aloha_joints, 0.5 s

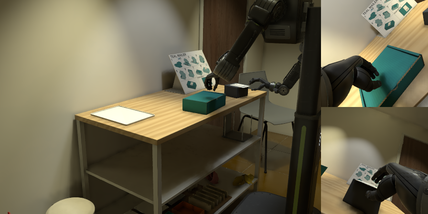R joints -21 44 -30 64 41 69 20, 332 -375 879, 83 32 -45, 51 -14 85, 30, tips 13 18 105, 17 61 105, 3 61 105, -10 61 103, -23 63 91. L joints 24 26 -68 110 -4 -73 62, 417 16 928, 7 -1 -100, -98 20 -7, 12, tips 13 -27 105, 18 -51 105, 4 -52 105, -10 -52 102, -23 -54 92. Torso joints 902. Base. Camera -420 1663 1339, 57 -78 -27, -81 -59 -1
[0.412, 0.452, -1.192, 1.916, -0.072, -1.271, 1.089, 0.15, 0.013, -0.027, 0.105, 0.018, -0.051, 0.105, 0.004, -0.052, 0.105, -0.010, -0.052, 0.102, -0.023, -0.054, 0.092, -0.374, 0.761, -0.525, 1.116, 0.723, 1.208, 0.350, 0.37, 0.013, 0.018, 0.105, 0.017, 0.061, 0.105, 0.003, 0.061, 0.105, -0.010, 0.061, 0.103, -0.023, 0.063, 0.091, 0.902, 0.000, 0.000, 0.000]

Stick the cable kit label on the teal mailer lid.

[0.412, 0.452, -1.192, 1.917, -0.073, -1.271, 1.089, 0.14, 0.012, -0.027, 0.104, 0.018, -0.051, 0.105, 0.004, -0.051, 0.105, -0.010, -0.052, 0.102, -0.023, -0.054, 0.092, -0.300, 0.735, -0.532, 1.118, 0.713, 1.134, 0.340, 0.37, 0.013, 0.019, 0.105, 0.017, 0.060, 0.105, 0.003, 0.061, 0.105, -0.010, 0.061, 0.103, -0.023, 0.063, 0.091, 0.902, 0.000, 0.000, 0.000]
